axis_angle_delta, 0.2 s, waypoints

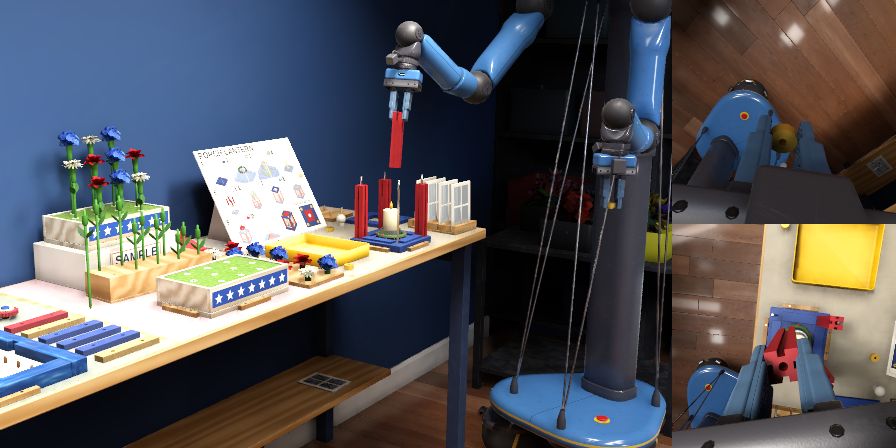R 688 -112 1204, 26 15 -95, 61 -79 4, 25. L 387 369 1008, 6 3 -100, 83 -55 3, 24. Base. Camera 2205 1839 1425, -55 -81 -21, -83 56 0

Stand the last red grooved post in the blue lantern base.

right position: 0.0 0.2 0.0; rotation: -0.99 0.11 -0.03 0.2; gripper: 1.6
left position: 0.0 0.2 0.0; rotation: -0.15 0.06 0.99 0.6; gripper: 0.0
base: 1.1 5.0 -3.5
